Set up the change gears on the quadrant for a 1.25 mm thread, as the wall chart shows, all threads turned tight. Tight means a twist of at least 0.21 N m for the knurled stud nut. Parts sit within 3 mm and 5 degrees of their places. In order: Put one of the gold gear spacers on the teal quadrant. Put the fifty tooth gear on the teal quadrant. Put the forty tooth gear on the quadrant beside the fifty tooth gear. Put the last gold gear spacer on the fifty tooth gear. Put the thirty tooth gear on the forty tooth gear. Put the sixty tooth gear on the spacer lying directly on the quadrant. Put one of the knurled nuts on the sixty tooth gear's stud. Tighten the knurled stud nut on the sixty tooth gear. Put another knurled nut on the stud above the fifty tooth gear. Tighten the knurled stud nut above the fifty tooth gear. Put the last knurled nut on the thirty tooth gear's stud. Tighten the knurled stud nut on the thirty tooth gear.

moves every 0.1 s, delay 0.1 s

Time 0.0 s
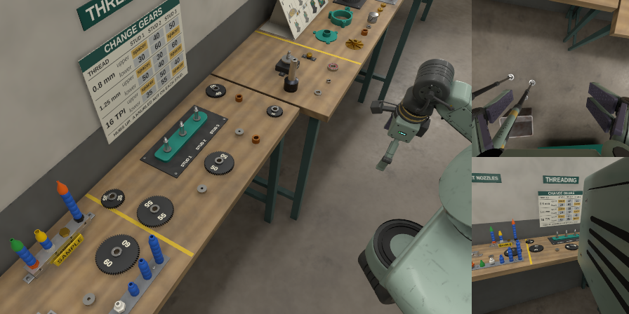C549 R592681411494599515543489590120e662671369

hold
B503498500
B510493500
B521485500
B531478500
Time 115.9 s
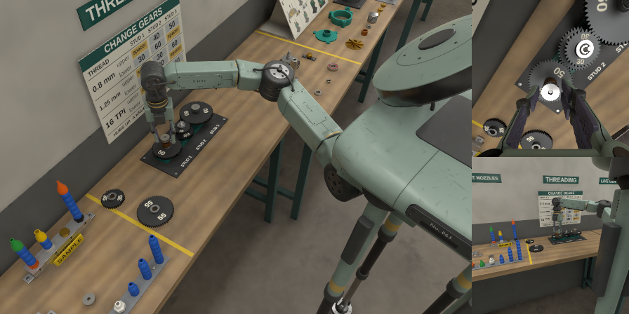C549 R436730469500600500594500534039e526681478

R500500501500449499500
R500500500500448499500e498507500
R500500500500449500500
R500500500500450500500
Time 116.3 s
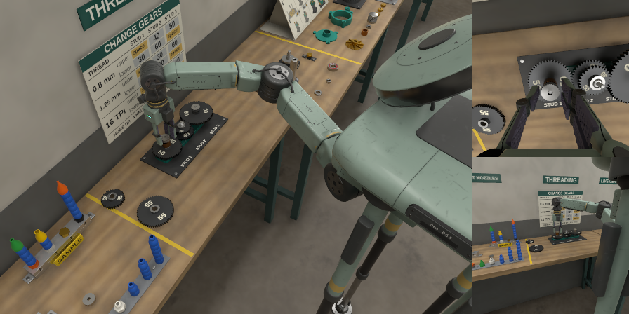C549 R436730469500600500544500590039e525683478

R500500500500449500500
R500500499500449500500
R500500500500450500500
R500500500500448500500
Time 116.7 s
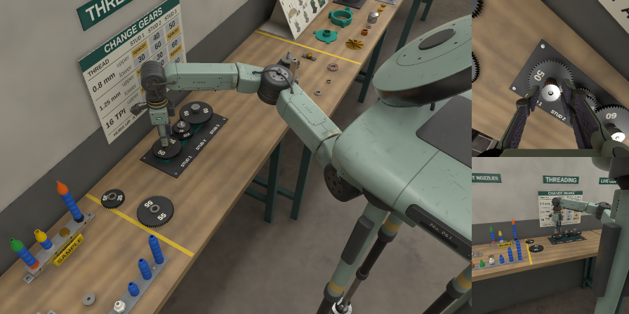C549 R436730469500600500470500595039e525684478

R500500500500449500500
R500500500500450499500
R500500500500450499500
R500500500500449500500
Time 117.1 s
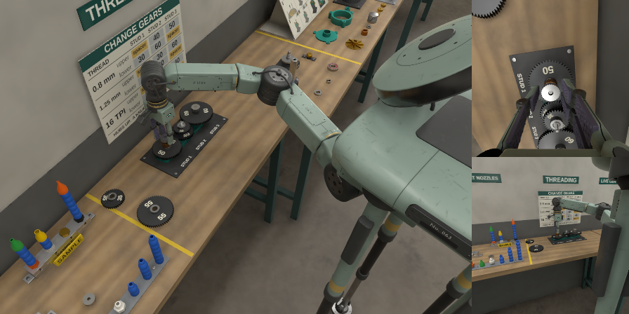C549 R437730469500600500412500547039e525685478

R500500500500450500500
R500500500500449500500
R500500500500449500500
R500500500500449500500
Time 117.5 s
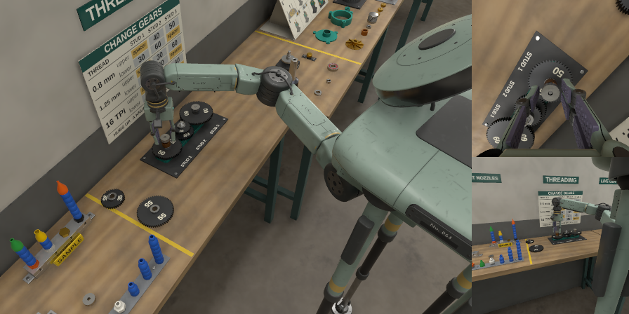C549 R436730469500600500404500472039e525685478

R500500500500449500500
R500500500500450500500e498504500
R500500500500452500480
R500500500500471500500
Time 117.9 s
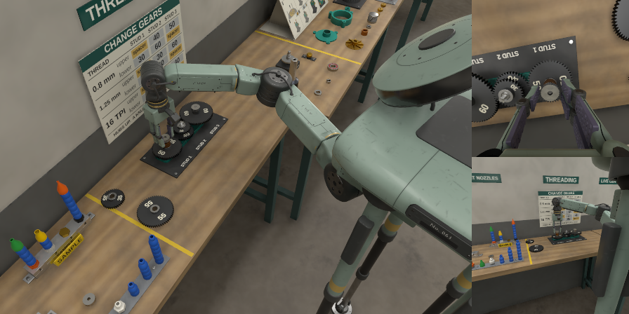C549 R437730469500600500442500418039e525686479

R500500500500493500500
R500500500500510500500
R500500499500522500500
R500500499500537500500
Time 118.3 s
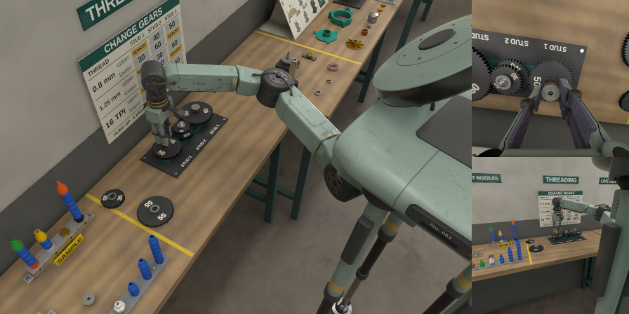C549 R437730469500600500454500411030e525687479

R500500499500549500500
R500500499500554500500
R500500500500555500500
R500500500500554500500e500501500
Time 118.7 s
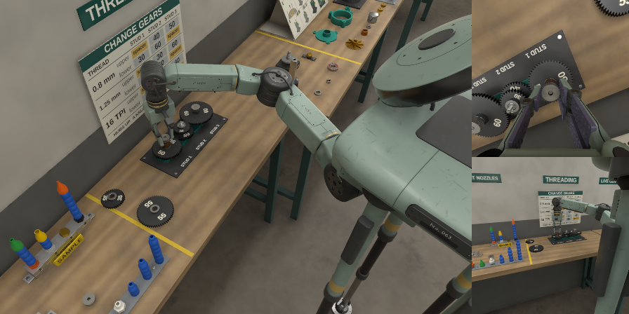C549 R437730469500600500407500464029e525685478

R500500500500556500500
R500500500500555500500
R500500500500555501500
R500500500500556500500
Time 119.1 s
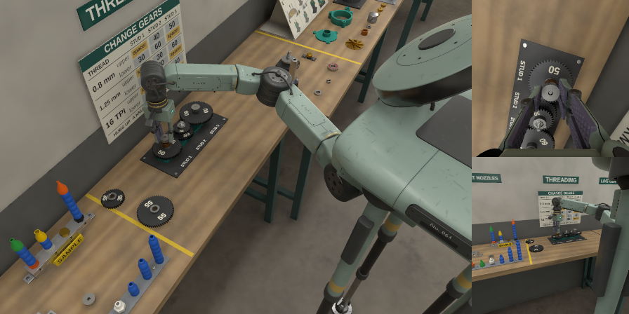C549 R437730469500600500410500544029e525685478

R500500500500556500500
R500500500500555500500
R500500500500555500500
R500500500500555500500
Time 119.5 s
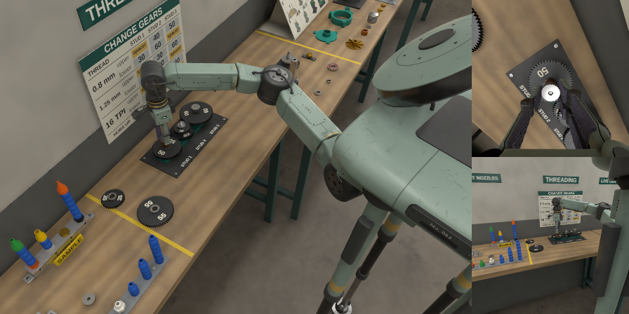C549 R436730469500600500463500593029e525684478

R501500500500556500500e502500501
R501500500501555500500
R501500500500555500500
R501500500500555500500
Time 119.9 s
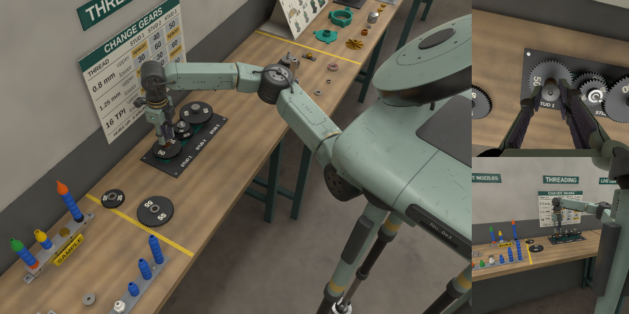C549 R436730469500600500544500590029e525683478

R501500500500556500500
R501500499500554500500
R501500499500555500500
R501500499500555500500
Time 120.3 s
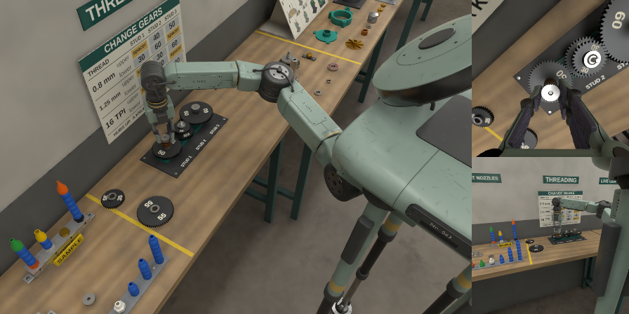C549 R436730469500600500598500518029e526680478

R501500499500555500500
R501500499500556500500
R501500499500551500500e501499500
R501500499500531500500
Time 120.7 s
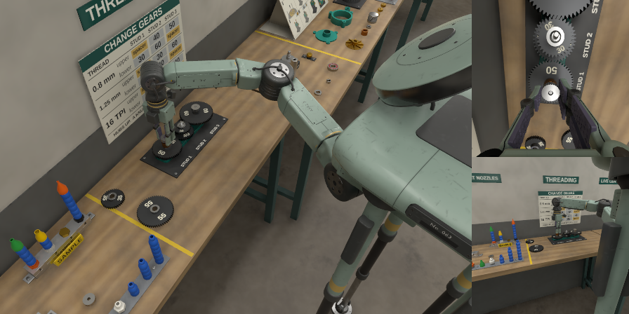C549 R436730469500600500585500448029e526678477

R500500499500511501500
hold
hold
R500500499500499500510
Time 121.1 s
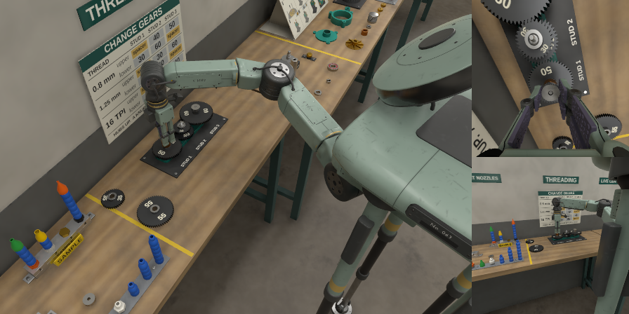C549 R436730469500600500567500426029e526679478

R500500499500497500500
R500500499500488500500
R500500500500477500500
R500500500500463500500
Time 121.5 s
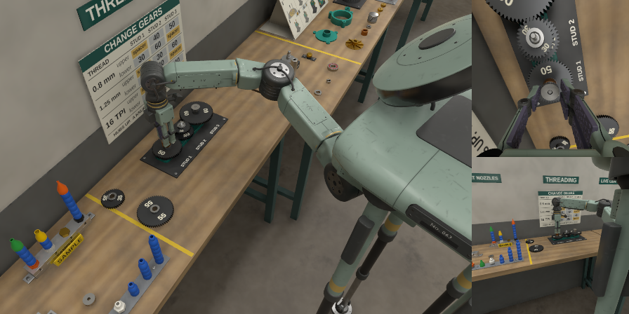C549 R436730469500600500576500435039e526679478

R500500500500452500500
R500500500500446500500
R500500500500445500500
R500500500500444500500
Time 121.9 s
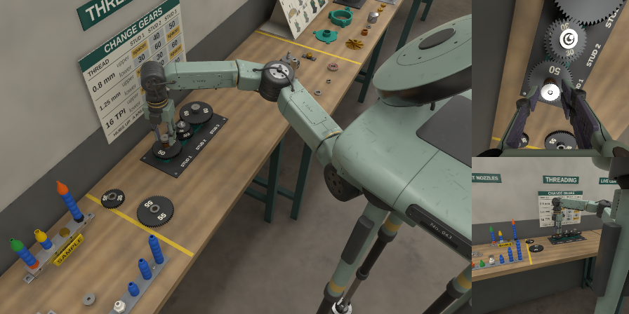C549 R436730469500600500600500502039e526681478

R500500500500445500500
R500500500500444500500
R500500500500445500500
R500500500500445500500
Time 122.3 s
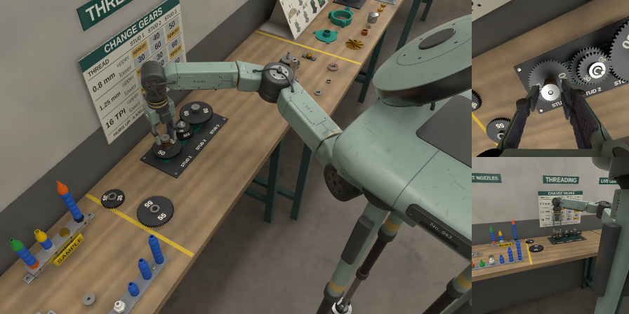C549 R436730469500600500566500576039e526682478

R500500500500446500500
R500500500500445500500
R500500500500445500500
R500500500500445500500
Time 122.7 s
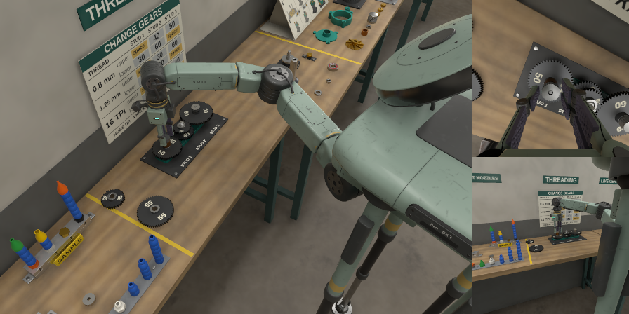C549 R436730469500600500489500599039e525683478

R500500500500445500500
R500500500501444500500e498505500
R500501500501445500500
R500500500500445500500
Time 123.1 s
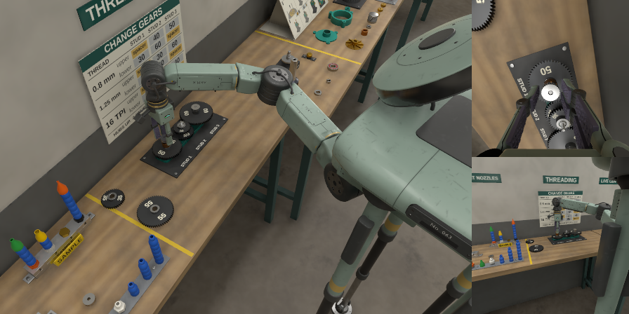C549 R437730469500600500419500559039e525685479

R500499500500445499500
R500500500500445499500
R500501500500445500500
R500500500500444500500
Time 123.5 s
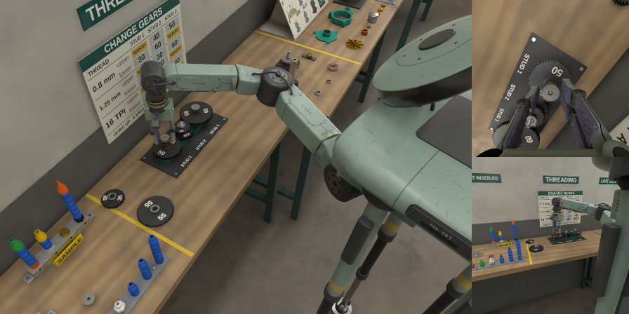C549 R436730469500600500402500480039e525686478

R500500500500445500500
R500500500500446500500
R500500500500449500480
R500500500500468500500
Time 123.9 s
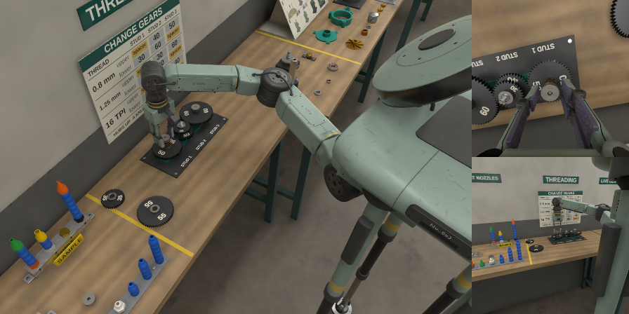C549 R436730469500600500449500414039e525687479

R500500500500492500500
R500500500500510500500
R500500499500522500500
R500500499500537500500e499502500
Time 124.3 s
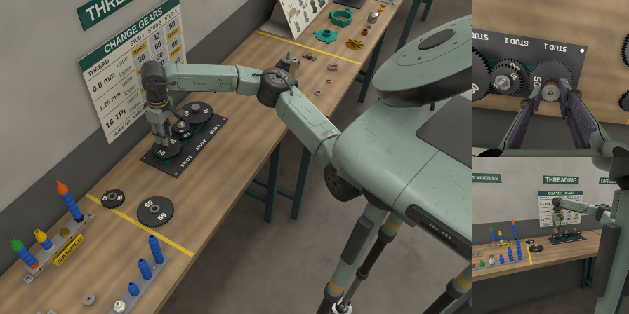C549 R437730469500600500455500411030e525686479

R500500499500549500500
R500500499500555500500
R500500499500555500500
R500500500500555500500
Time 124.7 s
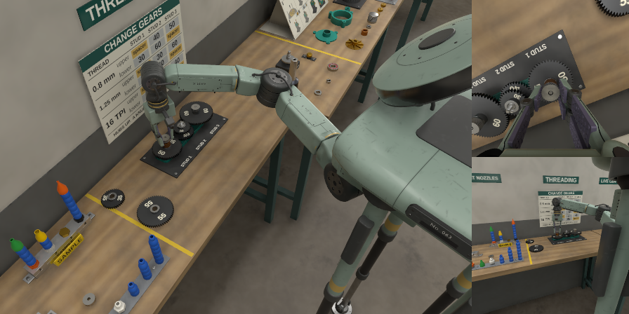C549 R437730469500600500407500464029e525686479

R500500500500555500500
R500500500500555500500
R500500500500556500500
R500500500500555500500
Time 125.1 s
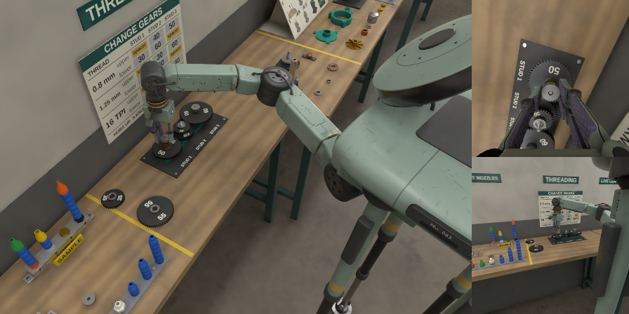C549 R437731469500600500411500545029e525685478

R500500500500554501500e501501501
R500500500500555501500
R500500500500556500500
R500500500500555500500
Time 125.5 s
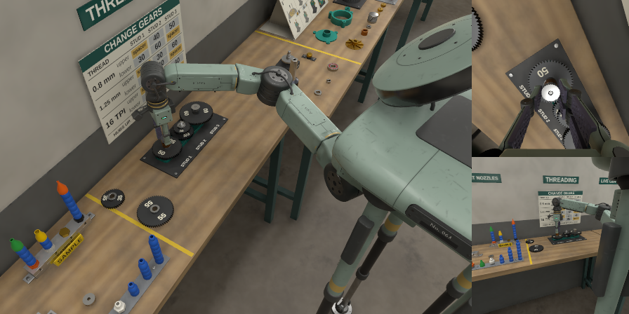C549 R436731469500600500472500596029e525684478

R500500500500556500500
R501500500500556500500
R501500500500555500500
R501500500500554500500
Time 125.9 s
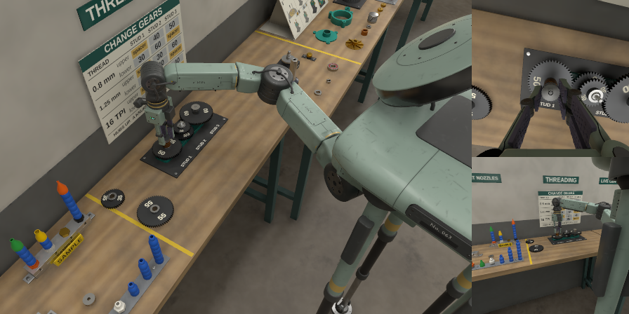C549 R436731469500600500544500590029e525683478

R501500500500556500500
R501500500500555500500
R501500499500556500500
R501500499500555500500e500499500
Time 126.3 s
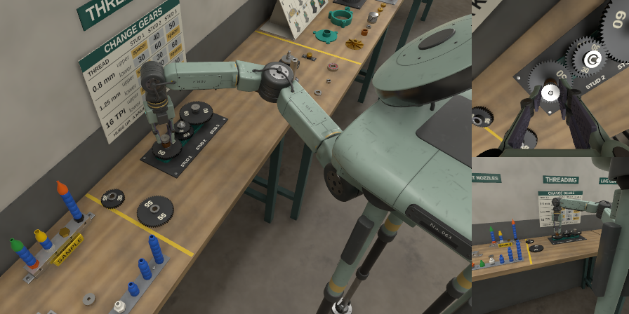C549 R436731469500600500598500518029e526680478

R501500499500555500500
R501500499500554500500
R501500499500551500500
R501500499500532500500
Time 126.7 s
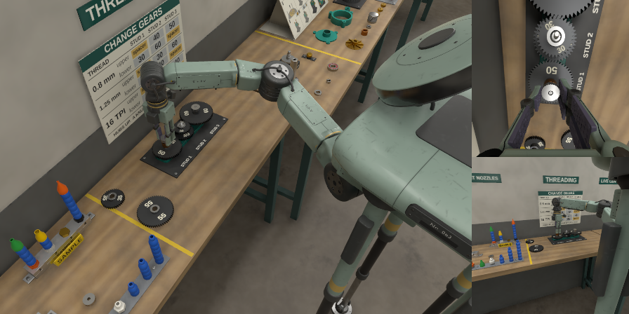C549 R436731469500600500580500440029e526679478

R501500499500511500500
hold
hold
R501500499500499500510
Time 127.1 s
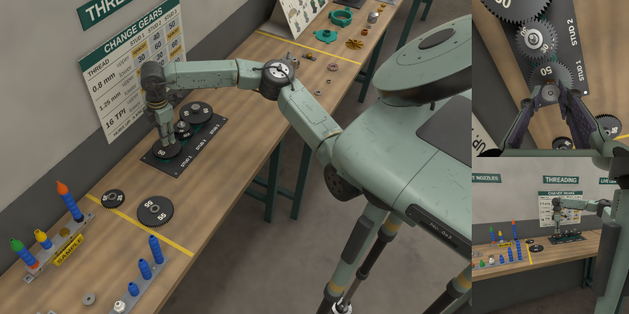C549 R436731469500600500567500426029e526679478

R501500499500497500500
R500500499500488500500
R500500500500477500500
R500500500500463500500
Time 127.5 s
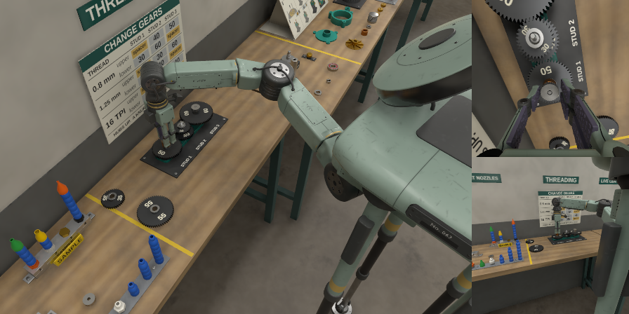C549 R436731469500600500576500435039e526679478

R500500500500451500500
R500500500500445500500
R500500500500446500500
R500500500500445500500
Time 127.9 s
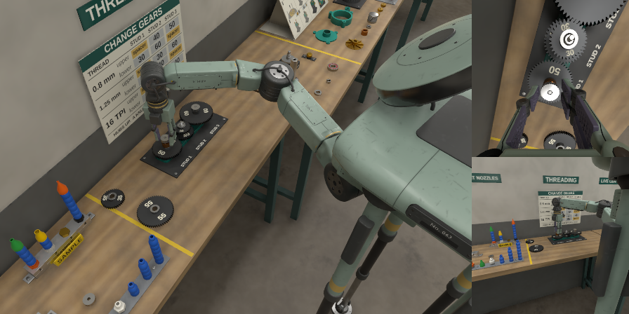C549 R437731469500600500600500502039e526681478

R500500500500444500500
R500500500500445500500
R500500500500446500500
R500500500500445500500
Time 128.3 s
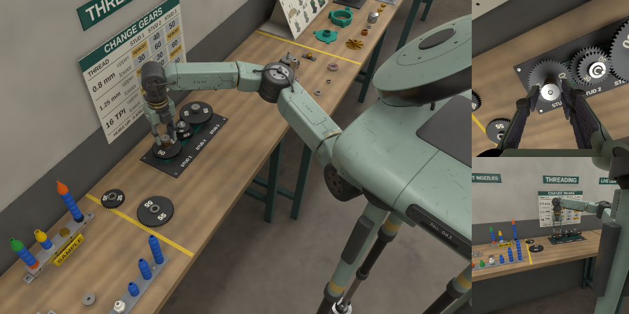C549 R437731469500600500566500575039e526682478

R500500500500444499500
R500500500500445499500e499508500
R500500500500446500500
R500501500500444500500
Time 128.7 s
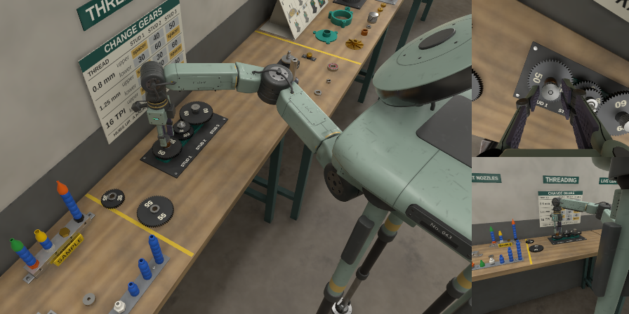C549 R437731469500600500489500599039e525685478

R500500500500444500500
R500500500500446500500
R500500500500445500500
R500500500500445500500
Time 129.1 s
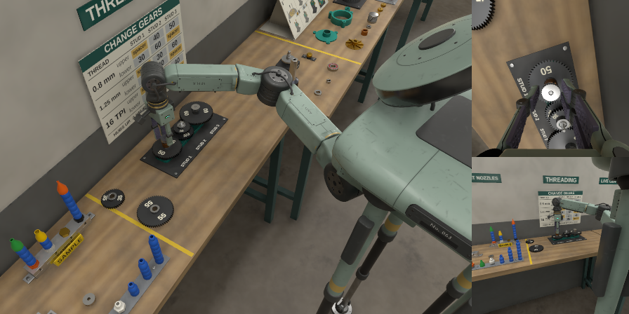C549 R437731469500600500419500559039e525686479

R499500500500445500500
R500500500500446500500
R500500500500444499500
R500500500500445499500
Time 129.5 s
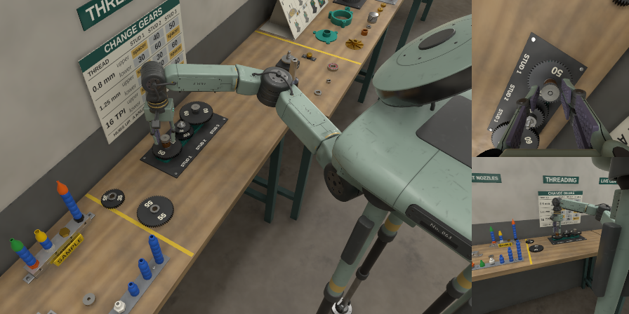C549 R437731469500600500402500480039e525686479

R500500500500445500500
R500500500500444500500
R500500500500449500480
R500500500500469500500
